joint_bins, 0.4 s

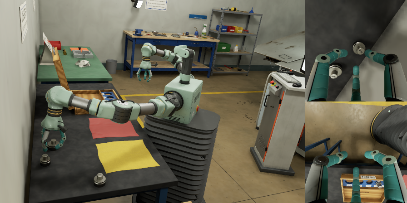R joints 119 60 -95 108 -118 132 77, 419 -331 152, 0 0 -100, -25 97 0, 50, tips 0 -33 147, 28 16 146, -29 17 147. L joints 118 73 -110 55 -134 115 44, 431 717 85, 6 18 -98, -21 96 16, 49, tips 0 33 147, 28 -16 146, -28 -16 147. Torso joints 246. Base. Camera -331 1560 761, 31 -88 -36, -92 -37 10

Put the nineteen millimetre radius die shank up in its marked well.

128 128 128 128 128 128 128 89 128 128 128 128 128 128 128 128 128 126 128 129 124 129 125 126 89 128 128 128 128 128 128 128 128 128 128 128 128 128
